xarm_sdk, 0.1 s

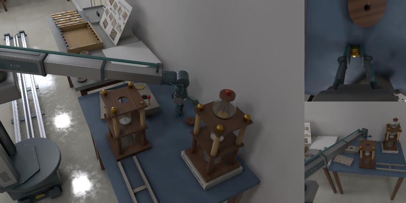R 897 -498 18, 0 1 -100, -88 -47 0, 22. Camera 297 -1339 1011, 34 66 -67, 89 -46 -1
arm.set_servo_cartesian([897.3, -498.2, 18.2, -179.8, 0.3, -62.2])
arm.set_gripper_position(191)

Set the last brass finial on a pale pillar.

arm.set_servo_cartesian([896.7, -499.0, 32.1, -179.8, 0.3, -62.2])
arm.set_gripper_position(113)
